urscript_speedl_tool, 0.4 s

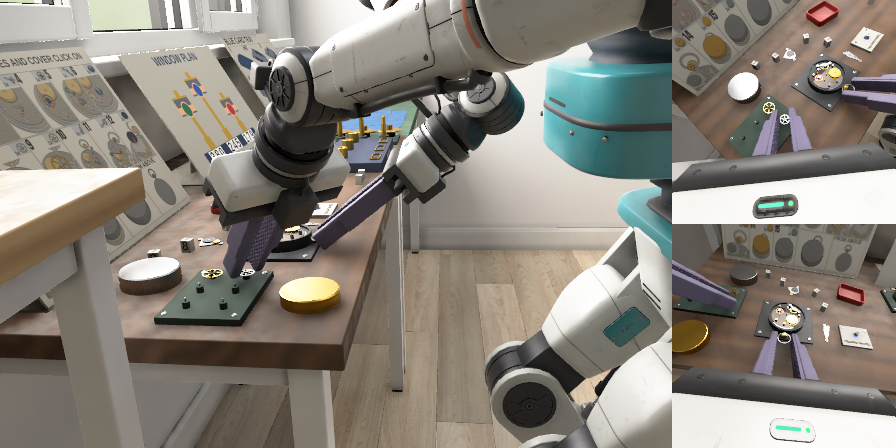R -26 253 749, -78 62 13, 16 0 99, 24. L -116 242 636, -38 77 52, 81 0 59, 18. Base. Camera 272, -2 31 95, 100 6 0

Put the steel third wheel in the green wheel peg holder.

speedl(in_tool([0.000, 0.000, 0.000, 0.00, 0.00, 0.00]), a=5) # right
rq_move(228) # right
speedl(in_tool([-0.004, -0.001, 0.007, 0.00, 0.01, 0.00]), a=5) # left
rq_move(199) # left
set_base([0.000, 0.000, 0.000])
